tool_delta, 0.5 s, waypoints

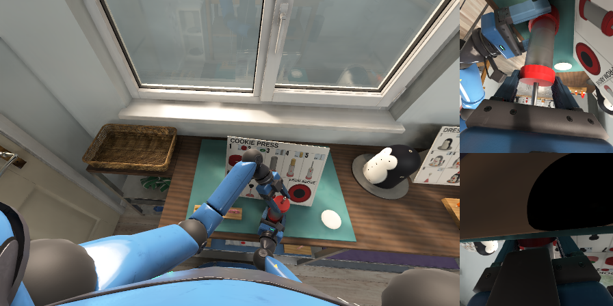R 204 853 273, 37 38 85, -91 0 41, 70. L 202 714 274, 55 71 -44, 63 0 78, 64. Base. Camera 882, 0 81 58, 100 0 0

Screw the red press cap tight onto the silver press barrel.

R499500499500499499490 L501500503500516500515 B500500500
